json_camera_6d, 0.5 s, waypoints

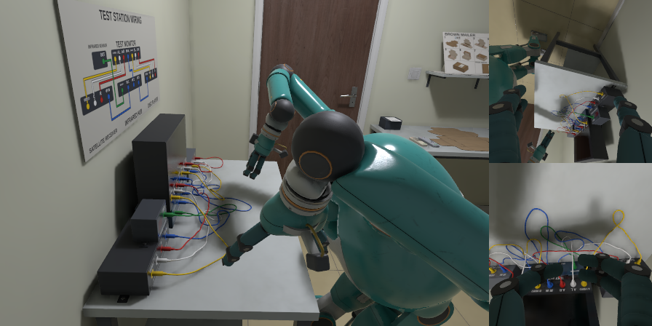R 10 35 1015, -45 82 36, -1 39 -92, 19, tips 0 -19 129, 12 18 131, -12 18 131. L 49 140 485, -15 67 73, -97 6 -25, 126, tips 0 75 145, 12 -74 147, -12 -74 147. Base. Camera 613, 4 -92 -38
{"right": {"position": [0.010, 0.035, 1.015], "rotation": [0.892, 0.420, 0.166, -0.014, 0.392, -0.920], "gripper": 0.019, "thumb": [0.000, -0.019, 0.129], "index": [0.012, 0.018, 0.131], "middle": [-0.012, 0.018, 0.131]}, "left": {"position": [0.049, 0.140, 0.485], "rotation": [0.211, 0.739, -0.640, -0.966, 0.057, -0.253], "gripper": 0.126, "thumb": [0.000, 0.075, 0.145], "index": [0.012, -0.074, 0.147], "middle": [-0.012, -0.074, 0.147]}, "base": [0.000, 0.000, 0.000]}

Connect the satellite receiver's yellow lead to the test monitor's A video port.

{"done": true}
